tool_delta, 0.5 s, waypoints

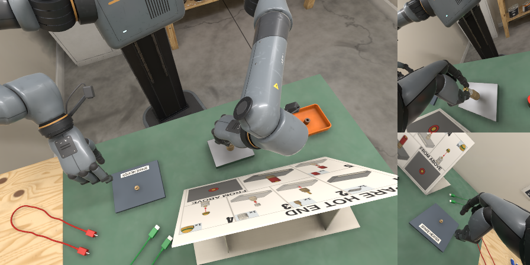R -300 509 173, 1 100 -5, 43 -5 -90, 24, tips 17 18 123, 26 74 125, 6 44 75, -13 41 67. L 21 567 267, -5 100 4, 83 6 -56, 0, tips 17 -34 123, 24 -57 124, 6 -44 64, -14 -42 57. Base. Camera 653, -10 88 46, 99 11 0

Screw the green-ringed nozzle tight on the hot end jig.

R499500501500500500501t500500500i500500500m500500500r500500500 L499501501499500494501t500502500i500498500m500501501r500500500 B500500500
